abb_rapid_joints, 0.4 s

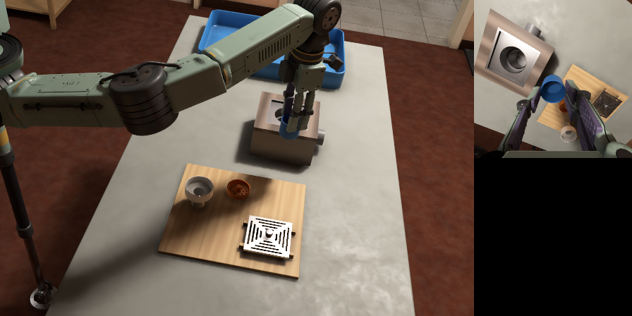R joints 20 110 -84 66 -74 103 19, 808 158 165, -1 0 -100, 50 -87 0, 43. Torso joints 577. Base. Camera 770 -752 834, -6 74 -67, 98 17 10
MoveAbsJ [20.0,109.8,-84.1,66.2,-73.6,103.2,19.1], vmax, fine, tool0;
g_MoveTo 42.9;
Set_torso [576.6];
Set_base [0.0,0.0,0.0];

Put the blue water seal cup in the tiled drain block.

MoveAbsJ [7.2,109.2,-86.2,58.1,-75.2,103.0,14.9], vmax, fine, tool0;
g_MoveTo 33.4;
